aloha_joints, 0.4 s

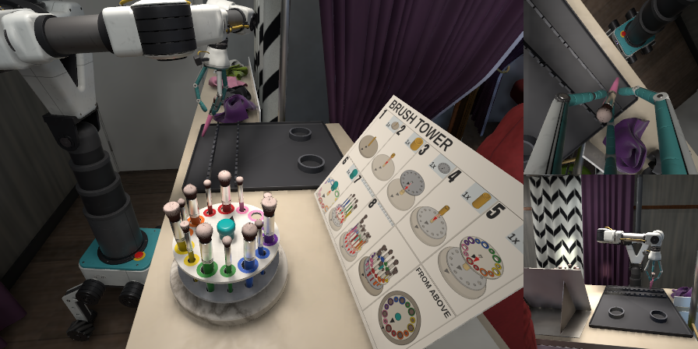R joints 97 7 -94 86 -76 90 141, 410 131 107, -17 -2 -99, -47 88 6, 24, tips 0 -15 199, 21 12 200, -13 8 199. Torso joints 335. Base. Camera 636 -796 466, -5 83 -56, 100 6 0
[1.693, 0.123, -1.635, 1.505, -1.334, 1.575, 2.453, 0.13, 0.000, -0.015, 0.199, 0.021, 0.012, 0.200, -0.013, 0.008, 0.199, 0.335, 0.000, 0.000, 0.000]

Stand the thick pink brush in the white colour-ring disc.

[1.692, 0.128, -1.629, 1.527, -1.318, 1.581, 2.471, 0.11, 0.000, -0.015, 0.200, 0.015, 0.009, 0.200, -0.012, 0.007, 0.199, 0.335, 0.000, 0.000, 0.000]
